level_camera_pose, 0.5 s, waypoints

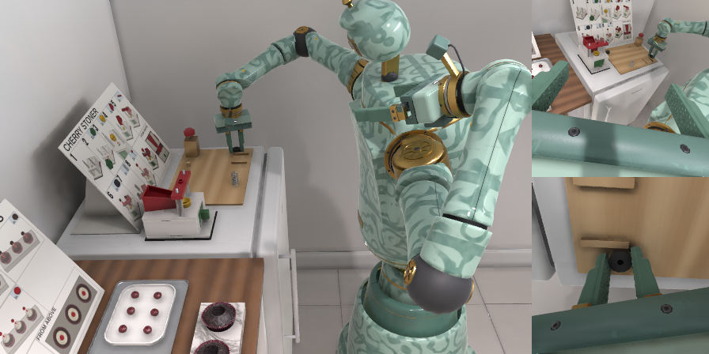R -150 806 1495, 1 100 1, -98 1 -21, 25. L 175 376 830, -69 33 65, 68 -1 73, 110. Base. Camera 831, -4 53 85, 100 7 0
R462701624501600501402501479025 L544594458431533565568499573110 B500500500

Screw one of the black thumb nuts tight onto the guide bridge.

R462697623500600500402500480000 L544594458431532565568499573110 B500500499
